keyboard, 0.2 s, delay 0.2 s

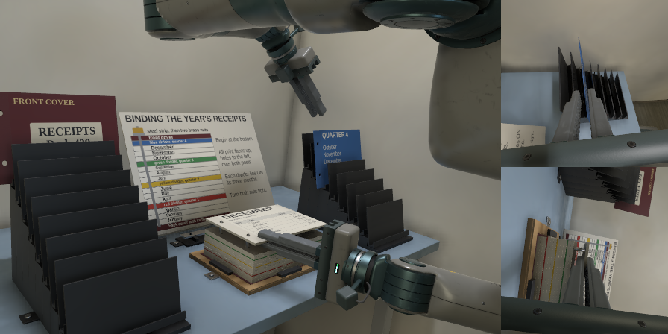R 57 297 750, -83 0 56, 0 -100 0, 4. L 181 77 1108, 60 74 30, 66 -25 -71, 14. Base. Camera 383, 2 21 98, 100 -10 0

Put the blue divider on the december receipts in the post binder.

R> x4 L> d2 f21 s5
